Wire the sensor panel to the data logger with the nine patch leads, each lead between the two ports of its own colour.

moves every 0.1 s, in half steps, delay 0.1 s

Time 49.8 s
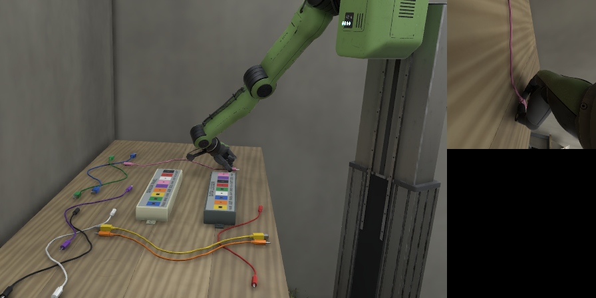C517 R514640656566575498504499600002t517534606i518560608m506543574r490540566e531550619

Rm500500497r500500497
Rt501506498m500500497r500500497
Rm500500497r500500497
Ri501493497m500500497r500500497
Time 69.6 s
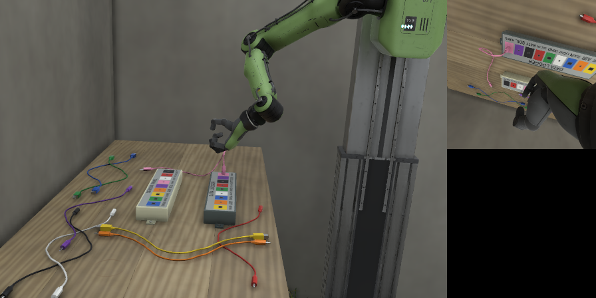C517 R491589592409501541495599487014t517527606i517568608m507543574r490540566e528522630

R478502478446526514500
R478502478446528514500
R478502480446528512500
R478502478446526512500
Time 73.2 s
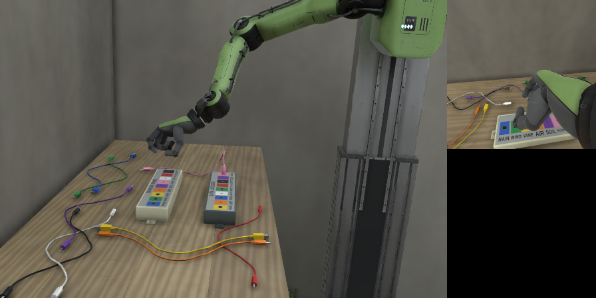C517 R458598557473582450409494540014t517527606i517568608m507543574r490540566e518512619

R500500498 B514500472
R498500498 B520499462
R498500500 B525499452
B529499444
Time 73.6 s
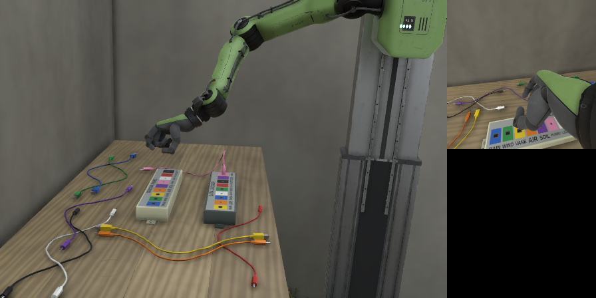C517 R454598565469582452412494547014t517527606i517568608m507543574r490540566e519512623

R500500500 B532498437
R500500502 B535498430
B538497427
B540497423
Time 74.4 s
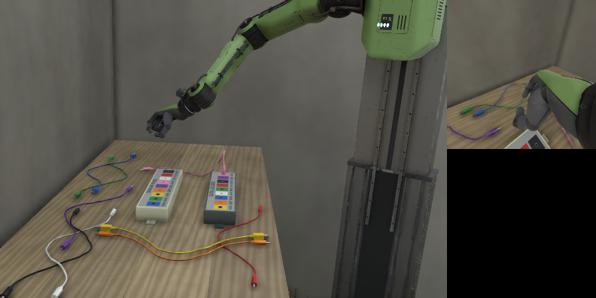C517 R443598616452582470439494579014t517527606i517568608m507543574r490540566e526511641

B534498434
B531498441
B527498448
B523499457
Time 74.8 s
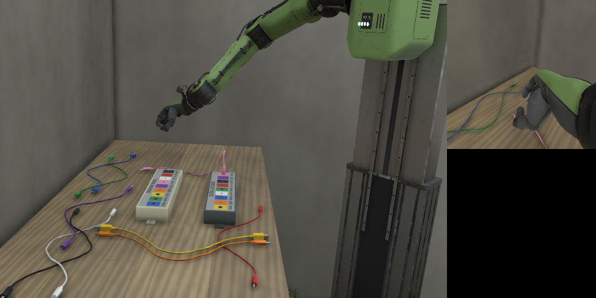C517 R446598641447582480457494590014t517527606i517568608m507543574r490540566e532511649

R500500498 B517499469
B511499478
B506499488
R502498498
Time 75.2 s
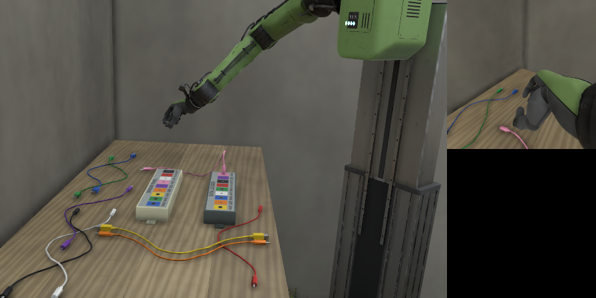C517 R449598652445582486467494594014t517527606i517568608m507543574r490540566e536512651

hold
hold
hold
B500500500
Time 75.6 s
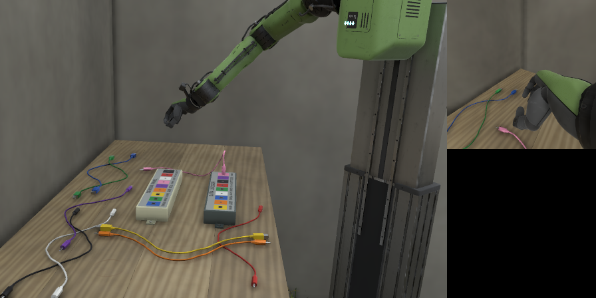C517 R449598653445582486467494594014t517527606i517568608m507543574r490540566e536512651

R500504500
R500518500e500518500
R500534500e498532500
R500546500e500546500
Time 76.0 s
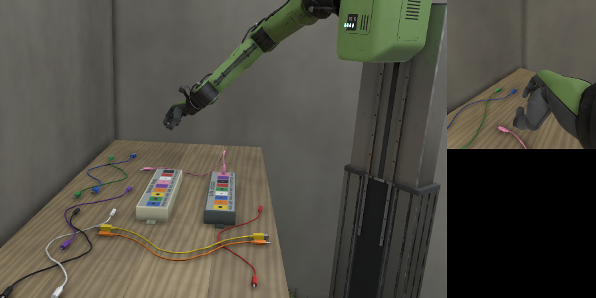C517 R449601652445582486467494594014t517527606i517568608m507543574r490540566e536514651

R500554500e506556496
R502554500e506558496
R502546500e502548498
R500542498e500542500
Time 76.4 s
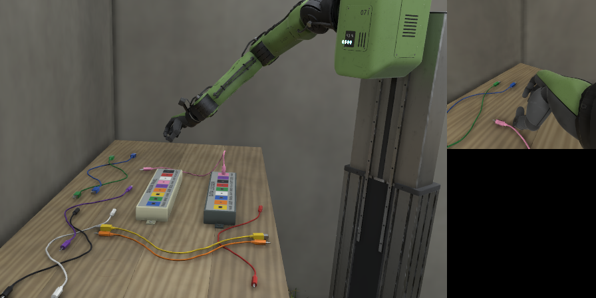C517 R449612653446583486467494594014t517527606i517568608m507543574r490540566e536526651

R500534498e496532502
R500520500e494516504
hold
hold
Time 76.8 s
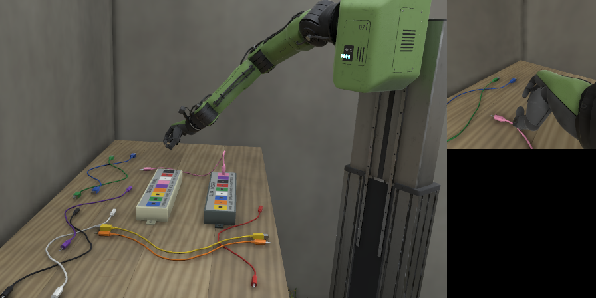C517 R449619653445582486467494594014t517527606i517568608m507543574r490540566e536532651

hold
hold
hold
R490506492502496498500
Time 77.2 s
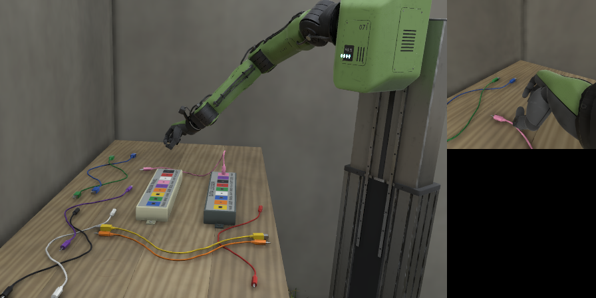C517 R449618653445582486467494594014t517527606i517568608m507543574r490540566e536532651

R478510486506492496500
R468514484508488496500
R462518484508488496500
R462522484506492496500
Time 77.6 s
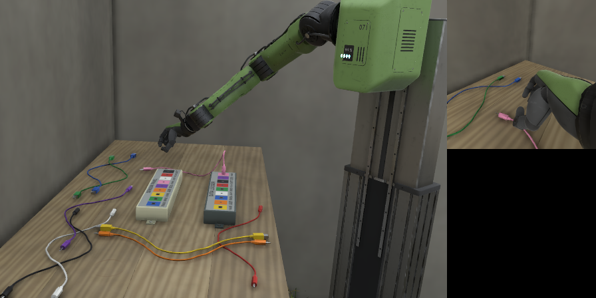C517 R444621650448584486461491591014t517527606i517568608m507543574r490540566e536539649

R466524484504494496500
R470528486500500496500
R474534488498504498500
R480540490494508498500
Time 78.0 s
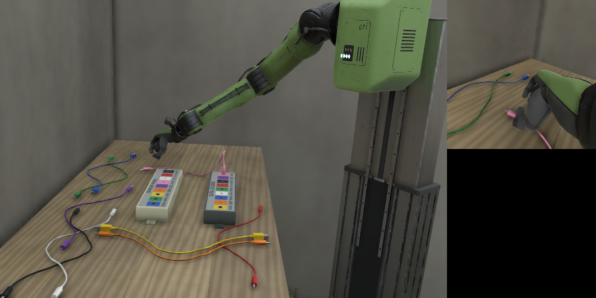C517 R437628647451586486458491590014t517527606i517568608m507543574r490540566e534550640

R488540494492512498500
R494534498492514498500
R498528500492512498500
R500520498494510500500
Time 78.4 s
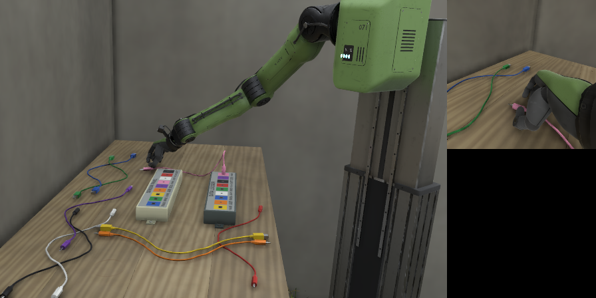C517 R434636646451586485466497594014t517527606i517568608m507543574r490540566e531558630

R500514498496506500500
R500514500498504498500
R502516500
R500514500500500498500
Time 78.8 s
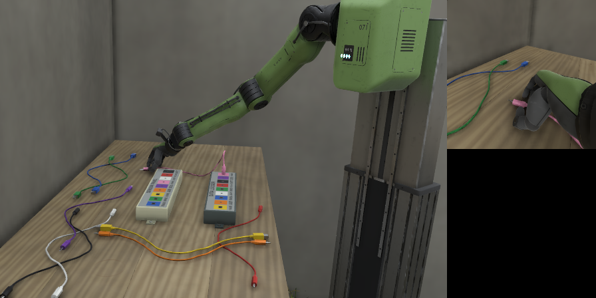C517 R434640645452586485470500595014t517527606i517568608m507543574r490540566e528561625

R500510500500498498500
R500506500
hold
Rt500499501
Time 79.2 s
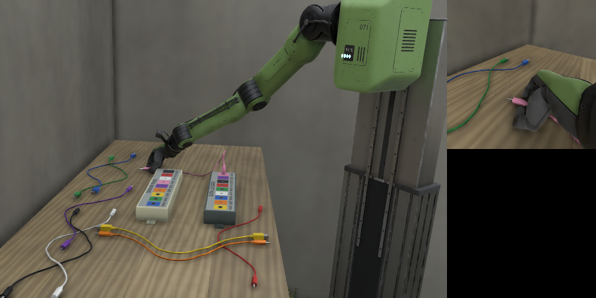C517 R434641645452587484469500595014t517527606i517568607m507543574r490540566e527561623

hold
Rt500503501i500496501
Rt500504501
Ri501495500
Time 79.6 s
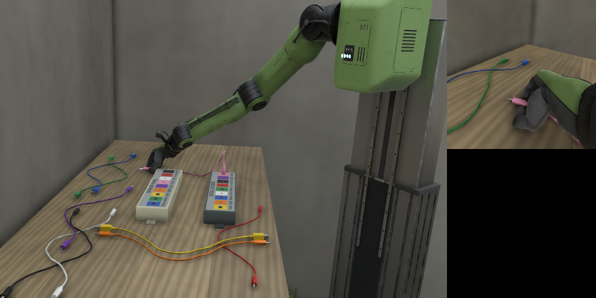C517 R434641645452587484469500595012t518528606i517566608m507543574r490540566e527561623

Rt500503500i501495500
Ri500495500
Rt499502500i500495500
Rt499502500i500496500
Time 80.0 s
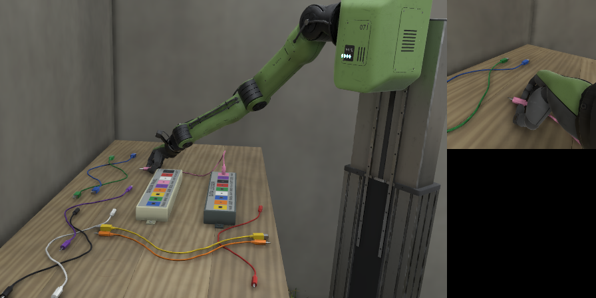C517 R434641645452587484469500595006t518531606i518560607m507543574r490540566e527561623

Rt499503500i500496501
Rt499504500i500501500
Rt499501499i500498499
Rt500505498i501495498m500500498r500500498
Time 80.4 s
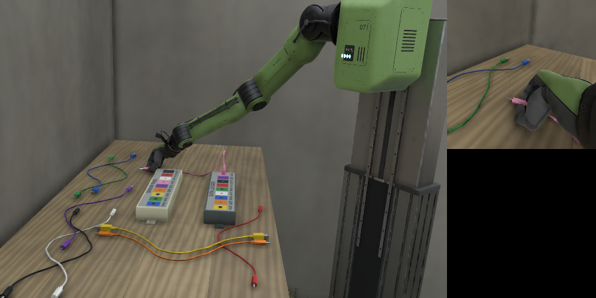C517 R434641645452587484469500595003t518533606i518559607m507543574r490540566e527561623

Rt500507497i501492497m500500497r500500497
Rm500500497r500500497
Rt500507497i501493497m500500497r500500497
Rm500500497r500500497
Rt500507497m500500497
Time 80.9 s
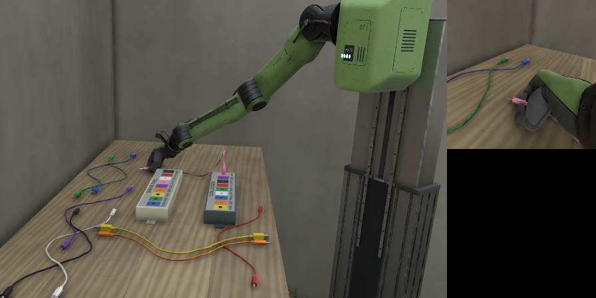C517 R434641645452587484469500595001t518534606i519557607m507543570r490540562e527561623

Rm500500497r500501497
Rt500509496i501491496m500500497
R502498502502496500500t501515492i503486492m500500497r500501498
R500490504504492500500t502518490i504483490r500501498
R498480504506490502500t501517491i503484491m500501498
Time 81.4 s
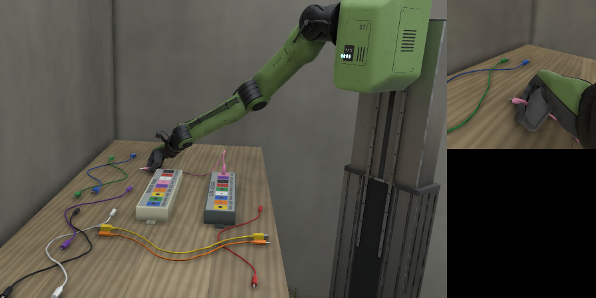C517 R434641645453587484468500595001t518534606i519557607m507544565r490541558e527561623

R498470504508486502500t501512494i502488494m500501498r500501498
R500456508512482502500t501508496i502492496m500501498
R500444510516476502500r500501499
R500432510524472498500
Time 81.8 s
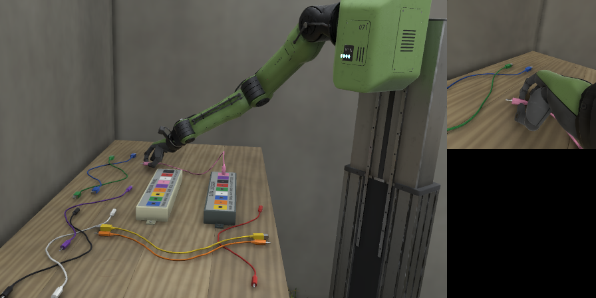C517 R434635647453587485459493591001t517534606i523556608m507545563r490542556e530558630

R502426510532474494500
R508432508534484492500
R514448506534496488500t501510495i500491495
R518466506530508488500t502512494i501489494
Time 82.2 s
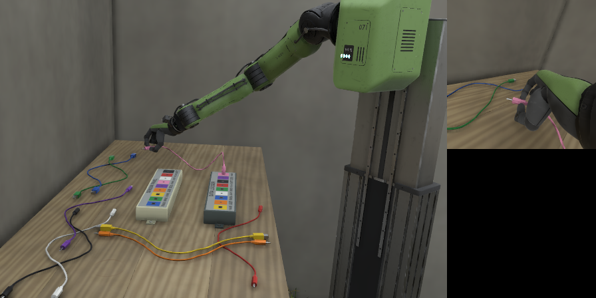C517 R435620650459591497443477579001t518534606i520556608m507545562r490543556e532545642

R520478506524518490500t502514492i502487492
R520486506518526490500t501510495i500491495
R522492506514530488500t502509496
R524496506512534486500i501492496
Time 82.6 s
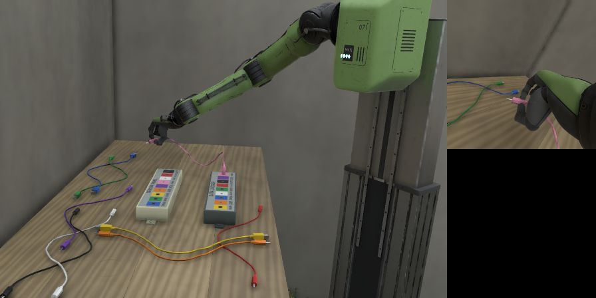C517 R439614652468593518450467580001t518534606i519556608m507545562r490543556e531545642

R526494508510538484500
R528492508510538480500
R530488512510538476500t501510495i502491495
R534480518510536472500t501509495i502492495
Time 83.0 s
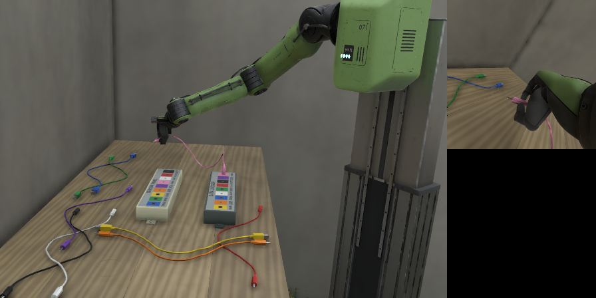C517 R446613654487594532468465588002t519534606i518556608m507545562r490543556e528551635

R536472520510532468500t501509496
R538464524510526466500
R538458528510520466500
R534460528510514470500
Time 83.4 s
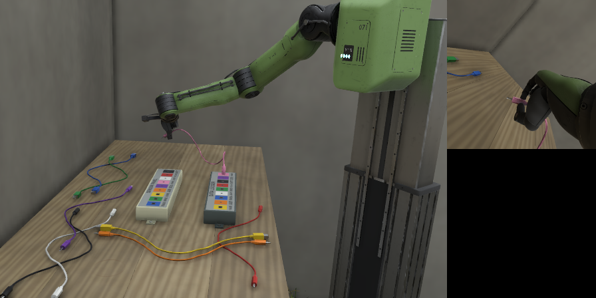C517 R454608658517591539482464592002t519534606i519557608m507545562r490543556e521552629

R528468522506510476500
R516482512504504486500
hold
hold
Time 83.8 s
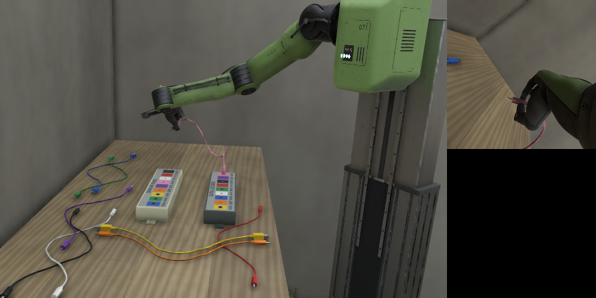C517 R461601663536584541483463591002t519534606i519557608m507545562r490543556e519549629

R500498500
hold
hold
B499500503
